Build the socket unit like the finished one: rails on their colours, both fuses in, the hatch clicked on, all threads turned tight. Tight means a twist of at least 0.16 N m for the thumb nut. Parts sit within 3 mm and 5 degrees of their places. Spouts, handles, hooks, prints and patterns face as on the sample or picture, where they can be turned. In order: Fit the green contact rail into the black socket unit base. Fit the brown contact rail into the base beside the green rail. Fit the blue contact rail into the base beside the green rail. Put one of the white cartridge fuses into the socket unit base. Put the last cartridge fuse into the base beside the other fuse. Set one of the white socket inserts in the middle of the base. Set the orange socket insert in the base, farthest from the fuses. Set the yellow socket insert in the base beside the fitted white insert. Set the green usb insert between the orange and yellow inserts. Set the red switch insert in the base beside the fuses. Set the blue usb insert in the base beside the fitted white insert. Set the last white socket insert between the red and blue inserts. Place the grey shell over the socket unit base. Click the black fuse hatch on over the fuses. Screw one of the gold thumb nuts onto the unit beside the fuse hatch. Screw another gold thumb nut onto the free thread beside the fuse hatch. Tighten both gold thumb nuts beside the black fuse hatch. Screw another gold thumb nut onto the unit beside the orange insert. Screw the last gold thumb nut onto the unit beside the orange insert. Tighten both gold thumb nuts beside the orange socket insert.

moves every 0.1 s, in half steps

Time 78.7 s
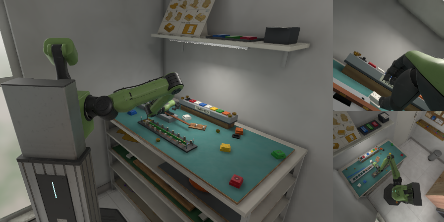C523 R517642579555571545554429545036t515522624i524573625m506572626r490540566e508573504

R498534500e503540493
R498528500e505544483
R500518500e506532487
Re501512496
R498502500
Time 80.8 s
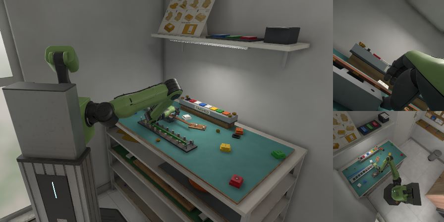C523 R517651579555571544554429545031t515524624i524571625m506569625r490540566e507581507

Ri500496500
Rt500503500i500496500m500496500
Rt500503500i500496500m500496500
Rt500503500i500496500m500496500
Rt500503500i500496500m500496500
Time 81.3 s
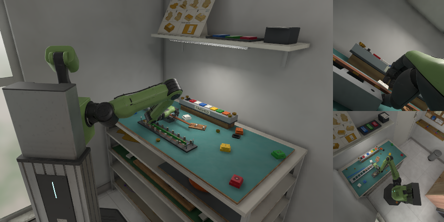C523 R517651579555571544554429545020t515528624i524565625m506563625r490540566e507581507

Rt500503500i500496500m500496500
Rt500504500i500496500m500496500
Ri500496500m500496500
Rt499504500i500496500m500496500
Rt499504500i500496500m500496500
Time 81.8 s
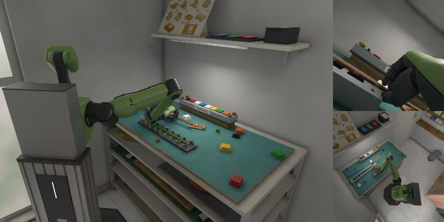C523 R517651579555571544554429545010t515533624i524558625m506557625r490540566e507581507

Rt500504500i500495500m500498500
Rt500499500i500495500m500501500
Rt500501500i500498500m500499500
Rt501507498i499497499m500496499r500500499
Rr500500498
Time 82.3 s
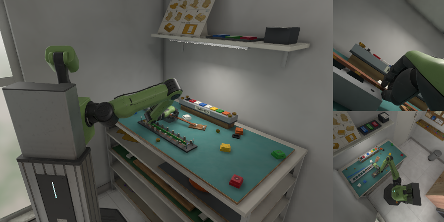C523 R517651579555571544554429545002t515537624i524555625m506554625r490540566e507581507

Rt501507498r500500497
Rt500504499i499497498m500498499r500500497
Rt500502500i500496499m500498499
Ri500497499
R500500500t500503499
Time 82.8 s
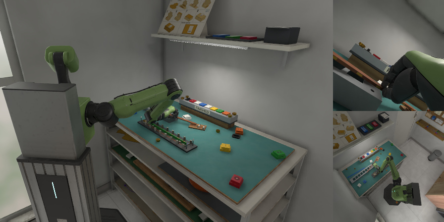C523 R517651578555571544554429545000t515541623i524553625m506552624r490540562e507581507

Rm500498500
hold
hold
hold
R500498502
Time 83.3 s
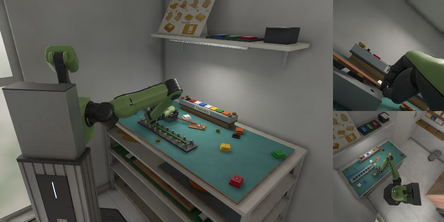C523 R517651578555571544554429545000t515541623i523552625m507551625r490540562e507581507

hold
R500500500
hold
Rt500498502i500499501m500499501r500500504
Rt500500502i500502501
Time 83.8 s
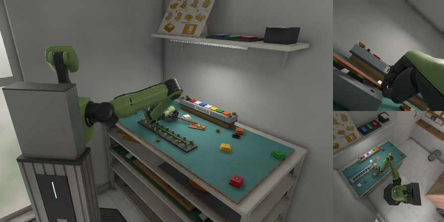C523 R517651579555571544554429545000t515540624i523552625m507551625r490540564e507581507

Rt500501501m500500501
Rt500503499i500498500m499498499
Rt500506498i500496499m499496498r500500498
Rt500505498r500500497
Rt500506498i499495498m500495498
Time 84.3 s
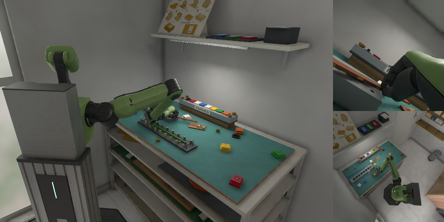C523 R517651579555571544554429545000t515542624i524552625m506550625r490540564e507581507

Ri499496499m500496498r500500497
Rt500501499i499499499m500500499r500500499
Rt500491501i501509501m500511501r500500501
Rt500482501i501516501m500517501r500500503
R500500500t499481501i500518500m500520500r500500503
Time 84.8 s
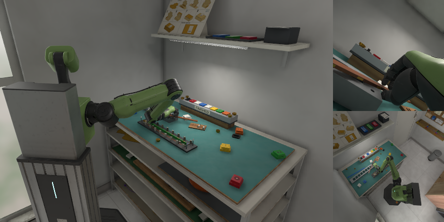C523 R517651579555571544554429546017t515531625i525563626m506562626r490540564e507581507

Ri499513499
Rr500500501
Rm500503500
hold
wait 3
R500484500
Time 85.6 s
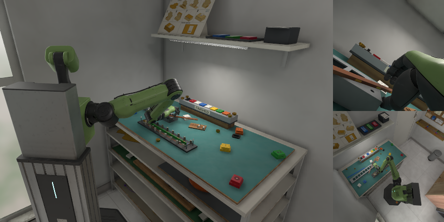C523 R517651579555571544554429545036t515522625i524572625m506573625r490540566e507581507

R500470500
R500466498
R500472500
R498484502
hold
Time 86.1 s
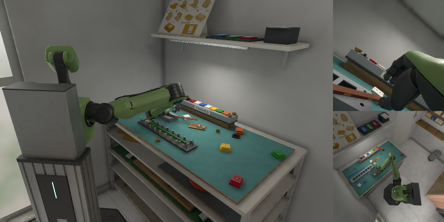C523 R517644578555571545554429546036t515522625i524572625m506573625r490540566e511583497

R498498502500500500500
hold
R500500500
hold
hold
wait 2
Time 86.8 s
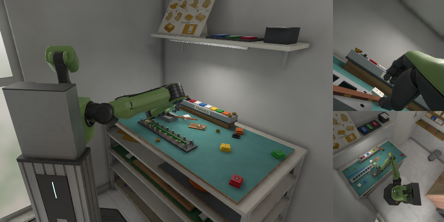C523 R517644579555571545554429546036t515522625i524572625m506573625r490540566e511583497

R500482500
R500466500502498500500
R498464498
R498472500
R498484502
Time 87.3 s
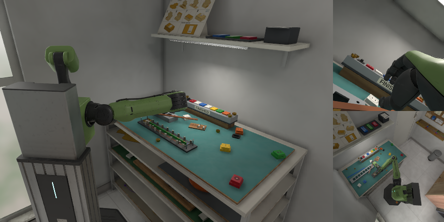C523 R517637578555570546553429546036t515522625i524573625m506573625r490540566e513590488

R498492502
hold
hold
hold
B492500505
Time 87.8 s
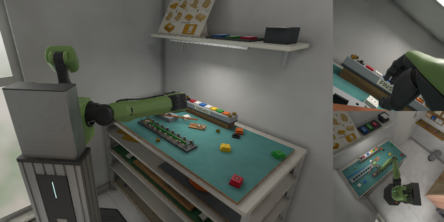C523 R517637579555570546553429546036t515522625i524573625m506573625r490540566e514591487

B478500513
B463499522
B452499528
R498498498 B445498531
R498500500500500500500 B444498532
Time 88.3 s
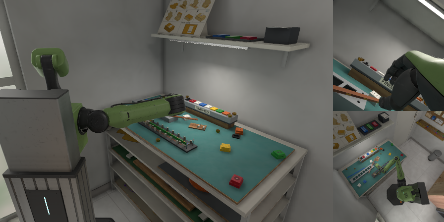C523 R504637567550570551548428550036t515522625i524573625m506573625r490540566e510590478

B447499530
B455499524
B467499519
R501502504 B483500511
hold
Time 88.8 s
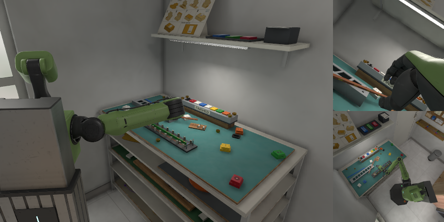C523 R496636557546570555545428554036t515522625i524572625m506573625r490540566e508590467

hold
hold
hold
hold
hold
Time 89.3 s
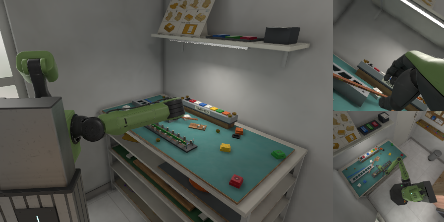C523 R496637557546570555545428554036t515522625i524573625m506573625r490540566e508590467

hold
R513498514498498502500
R526496530498494502500
R541502545496488503500
R549508554494484499500e509564474
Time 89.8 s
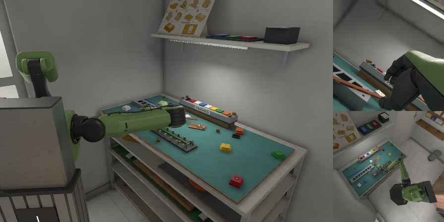C523 R503637565542572555542431558036t515522625i524573625m506573625r490540566e510597463

R551510554493480497500e506568479
R546510551493476495500e502550487
R543510547495474495500e501540492
R540512541497474496500
R537514536502476500500
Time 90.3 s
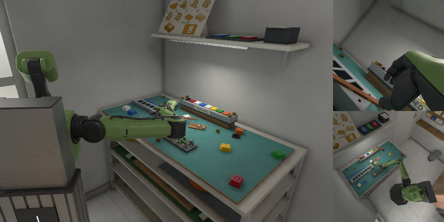C523 R515641577531574560526433569036t515522625i524573625m506573625r490540566e511610460

R534516530507478503500
R526518522509484506500
R519518515507492507500
R507512507505496505500
hold
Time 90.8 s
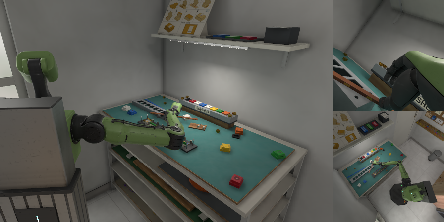C523 R520645582521571567522430568036t515522625i524573625m506573625r490540566e509623459

hold
R500498500
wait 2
R502506498498502498500
R501512494496502499500
R499518496
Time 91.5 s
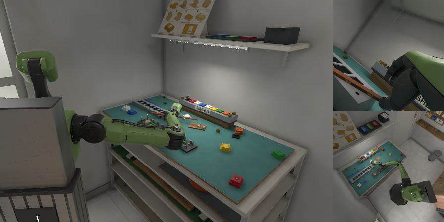C523 R520647581522572566522431569036t515522625i524573625m506573625r490540566e509623459

R500520498
R500520500
R500516500
R500514502
R501510504502498502500
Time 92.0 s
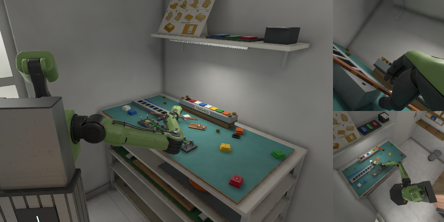C523 R520652581522572566522431569036t515522625i524573625m506573625r490540566e507629459

R501506504
R500502502500500500500
hold
hold
Rt500507500i500496500m500495500
hold
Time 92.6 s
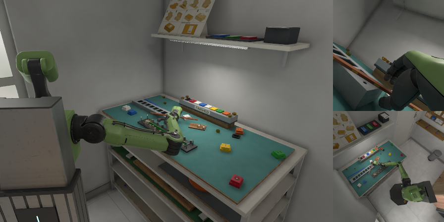C523 R520652581521572566522431568034t515523625i524572625m506572625r490540566e507630459

Rt500506500i500496500m500495500
Rt500505500i500496500m500495500
Rt500505500i500496500m500495500
Rt500505500i500496500m500495500
Rt500505500i500496500m500495500
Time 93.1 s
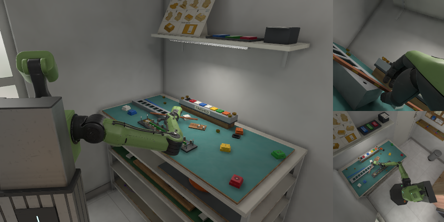C523 R520652581521572566522431568017t515532625i524565625m506563625r490540566e507630459

Rt500505499i500496500m500495500
Rt500506499i500496500m500495500
Rt500505500i500496500m500495500
Ri500495500m500500499
Rt500504500i500495500m500501500
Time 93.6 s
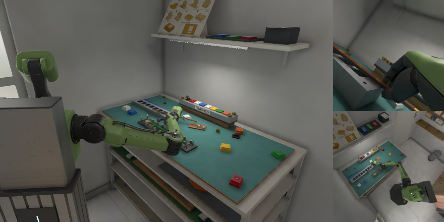C523 R520652581521572566522430568005t515538625i524559626m506557625r490540566e507630459

Rt500504498i500498499m500497499
R500500500t502514494i499494497m500492497r500500498
Rt503522490i498490495m499488494r500500497
Rt503523489i497489495m499488494
Rt503522490r500500497
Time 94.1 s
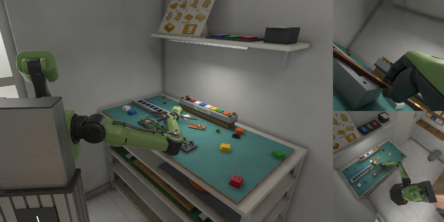C523 R520652581521572566522431568001t515541623i524558624m506556625r490540563e507630459

Rr500500497
Ri499489496
Rr500501497
R500498500
R500496500
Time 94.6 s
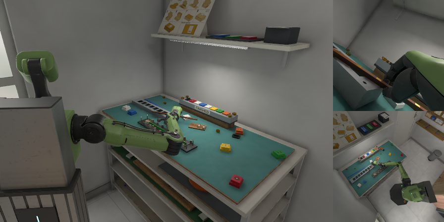C523 R520652581521572566522431568000t515541623i524557625m507556625r490541559e507630459

Rr500501497
R498496500
R498496500
R500496500
hold
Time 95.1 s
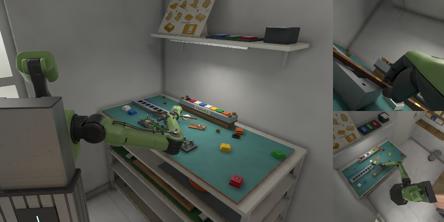C523 R520651581521572566522431568000t515541623i524557625m507556625r490542556e507629459

R500498500
hold
hold
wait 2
R500494500
R500482500e500484500
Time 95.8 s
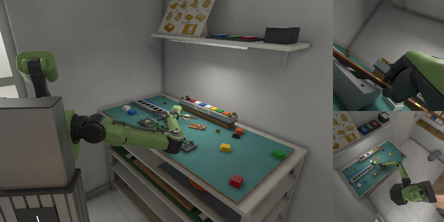C523 R520650581521572566522431568000t515541623i524557625m507556625r490542556e508628459

R498466500e498468500
R498452500e500456500
R500448500e502450500
R500454500e500454500
R500466500e498466500
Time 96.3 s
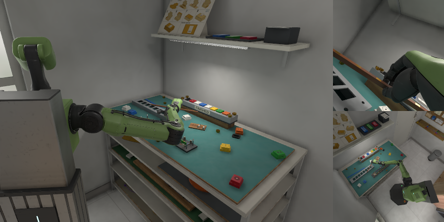C523 R520638581521572566522431568000t515541623i524557625m507556625r490542556e508617459

R500482500
hold
hold
hold
hold
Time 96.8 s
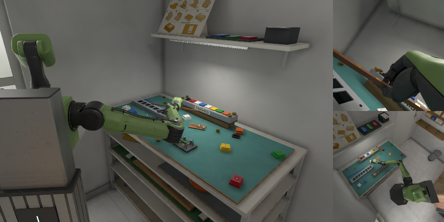C523 R520637581521572566522431569000t515541623i524557625m507556625r490542556e507614459

R517500491496498499500
R539502481490498500500
R550502475480494500500
R551504478474492501500
R539502489475488509500
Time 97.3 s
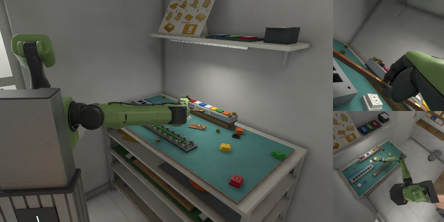C523 R531638576518582555519442579000t515541623i524557625m507556625r490542556e511594460

R526498497477488516500
R511498504473492519500
R494502511470496516500
R474508523470498514500
R459516532468500514500t503521491m499487494r500501500
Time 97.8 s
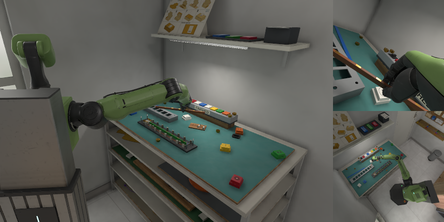C523 R529640578501595533520468592000t515541623i524557625m507556625r490542556e505572476

R449526534468502512500
R445532532472502511500
R452530525477502508500
R464524517483500505500
R481514508
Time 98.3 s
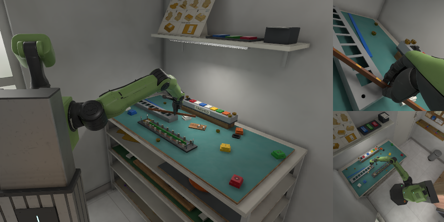C523 R517647584493599512523490597000t515541624i524557625m507556625r490543556e492566496

R496504501498500500500
hold
R500498500
hold
R500498502498498498500
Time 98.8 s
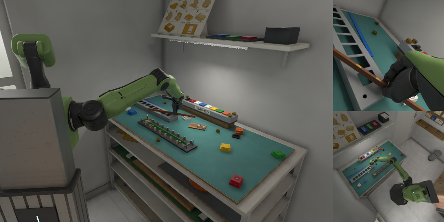C523 R517648584493599511523491597000t515541624i524557625m507556625r490543556e491567497

R502500500494496499500
R500500500492496501500
R500500500492498501500
R500500500494498499500
R500500500494496499500
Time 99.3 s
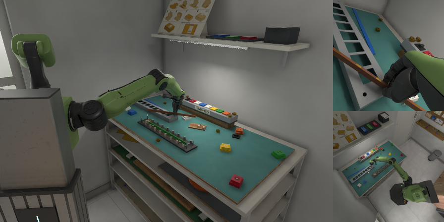C523 R517648584493600504520498598000t515541624i524557625m507556625r490543556e489568500

R500500500492498499500
R500502500492498501500
R500510500496502501500
R502518498498504500500
R502514498500504500500
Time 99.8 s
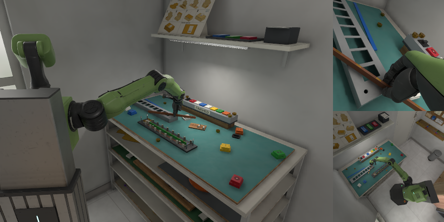C523 R517651583493600499521503598000t516541624i524557625m507555625r490543556e488569502

R500504500500502500500
hold
hold
Rt501511496i499495498m499494497
Rt499500500i500499500m500499500
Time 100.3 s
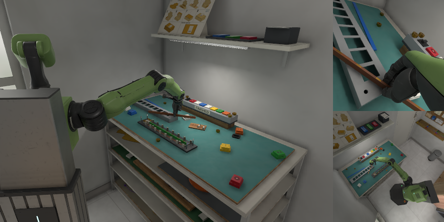C523 R517651584493600499521502598001t516540624i524557625m507556625r490543556e487570503

Rt500499500i500502500m500502500
Rt500498500i500503500m500503500
Rt500498499i500504500m500505500
Rt500497499i500504500
Ri500504500m501504501
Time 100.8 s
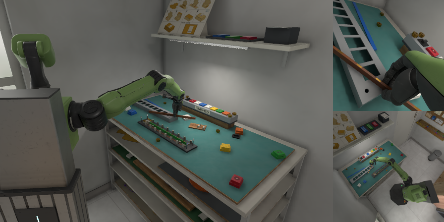C523 R517651583493600499521503598009t515536623i524561624m507559624r490543556e488570503

Rt500498500i500504500m501504501
hold
Rm500504501
hold
Ri500500501m500503502
hold
R494500503
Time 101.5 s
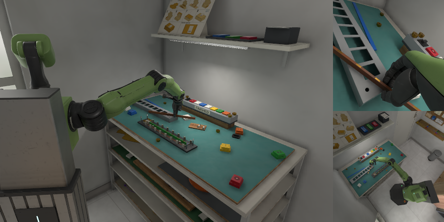C523 R517650584493600499521502598013t515535623i524564625m507561625r490543556e488569503

R487500506502500502500i501499500
R481498508
R477496508502500502500i500496499
R479496510504500501500
R481494510504502501500
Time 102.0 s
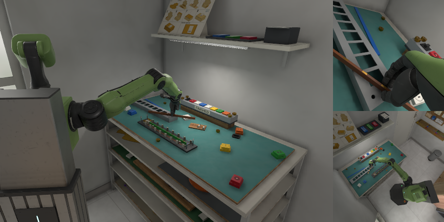C523 R512650586492600502522500598013t515535623i524561624m508563626r490543556e487568503

R485494507504502501500t500498500m500499499r500498504
Rt500498501i500501501r500499505
Rt500497501m499499500r500499505
Rm499500500r500499505
Ri499501500r500499505
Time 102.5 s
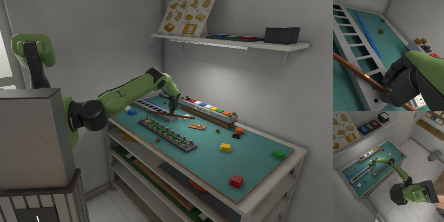C523 R511649587491600504522498597015t515532624i524562625m507562625r490541563e486567503

Rr500499504
hold
Rt500505500i500496500m500495500
hold
Rt500505500i500496500m500495500
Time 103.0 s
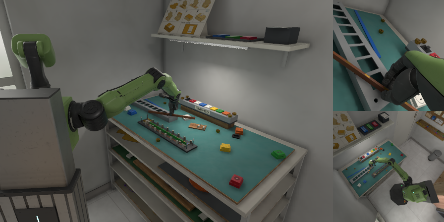C523 R511649587491600504522498597008t515536624i523559625m507558625r490540566e486567503

Rt500505500i500495500m500495500
Rt500505500m500495500
Rt500501500m500495500
Rt500503498i500499499m500499499
Rt500508497i499497499m499498498r500500499
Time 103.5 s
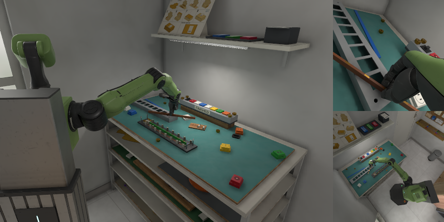C523 R511649587491600504522498597004t515536625i524556626m507554626r490540566e486567503

Rt501512496i499496499m499498498r500500497
Rt501510497i499496499m499497498
Rm500496498r500500497
Rr500500497
hold
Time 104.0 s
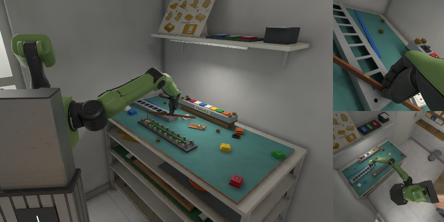C523 R511649587491600504522499597002t515539624i523556626m506555625r490541561e486567503

Rr500500497
hold
R500496500r500501497
R500486500e500486500
R500476498e500476500
R498478498r500501498e500476500
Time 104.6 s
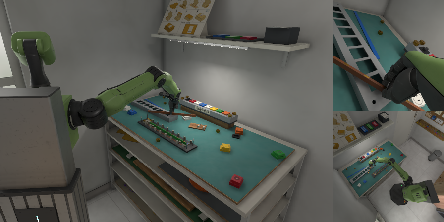C523 R511646587491600504522498597002t515539624i523556626m506555625r490541557e486564503

R498490498
hold
hold
hold
hold
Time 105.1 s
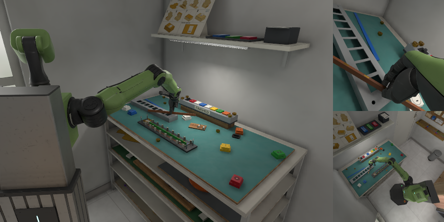C523 R511645587491600504522498597002t515539624i523556626m506555625r490542556e486563503

R507496495508502499500
R514498489516504497500
R521504480521508494500
R522508474527512491500
R513508469527514491500
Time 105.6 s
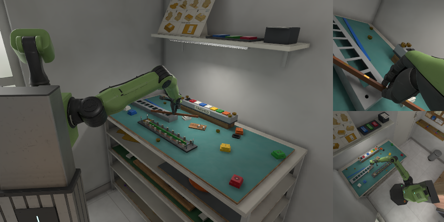C523 R516646583498598522529480594002t515539624i523556626m506555625r490542556e494562493

R504508467527516491500
R498506466524518489500
R492504467523518490500
R488500466518520489500
R481498465516520487500
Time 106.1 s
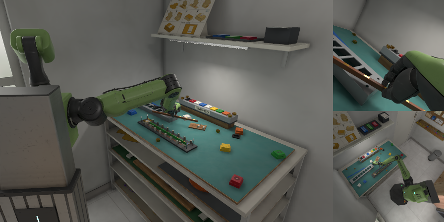C523 R514647574513590541541458581002t515539624i523556626m506555625r490542556e504568478

R477496462514520487500
R474492456512522488500
R469488451510520488500
R466486449508520490500
R472488456505516495500
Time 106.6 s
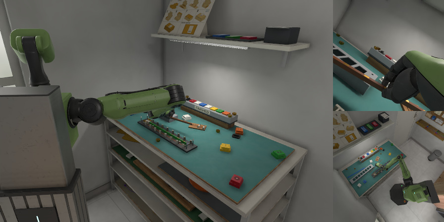C523 R507644562530584546550445567002t515539624i523556626m506555625r490542556e508576469

R477492466504512497500
R486496480
hold
Rt501508498i499495498r500501500
hold
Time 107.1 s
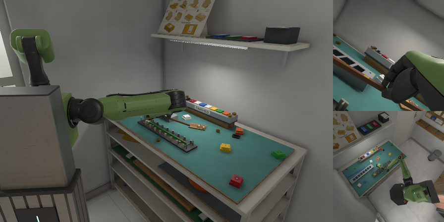C523 R505643558532583545552444565002t515538624i523555625m506555625r490543556e510581465

hold
R500494500e499486506
R500484500e499476504
R500470500e498468502
R500458500e500464498
